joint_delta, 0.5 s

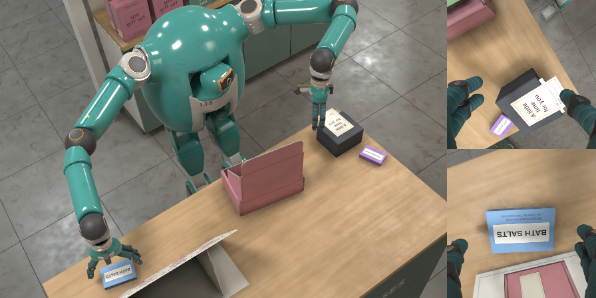R joints 67 74 -55 50 89 -89 -88, 501 -582 56, -1 1 -100, 20 98 0, 126, tips 0 -75 145, 12 74 147, -12 74 147. L joints 94 70 -69 107 102 -93 23, 437 220 166, 0 0 -100, -81 58 0, 92, tips 0 56 145, 12 -54 147, -12 -54 147. Torso joints 482. Base. Camera 1335 -584 1459, -57 28 -77, 52 85 -8

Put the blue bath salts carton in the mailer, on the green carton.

R494493500495497510498500t500504500i500496500m500496500 L500500500500500500500501t500500500i500500500m500500500 B500500500
